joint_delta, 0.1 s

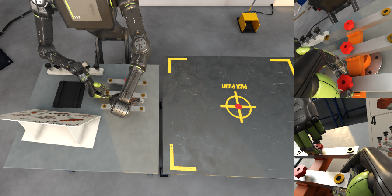R joints 22 20 -57 105 10 -38 91, 430 107 81, 2 84 -54, 100 -3 -1, 14, tips 17 26 124, 17 64 125, 6 45 63, -10 43 56, -22 42 51. L joints 79 21 -92 41 113 -105 -137, 517 209 106, 1 -2 -100, 92 39 0, 25, tips 15 -27 124, 24 -66 124, 6 -67 124, -10 -42 56, -22 -42 51. Torso joints 414. Base. Camera 897 385 965, -45 -4 -89, -5 100 -3

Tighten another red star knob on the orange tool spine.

R502499500498502501500487t504534486i504468486m500500500r500500500l501499501 L500501498507500499507485t500480494i499505499m500505498r500500500l501500501 B500500500
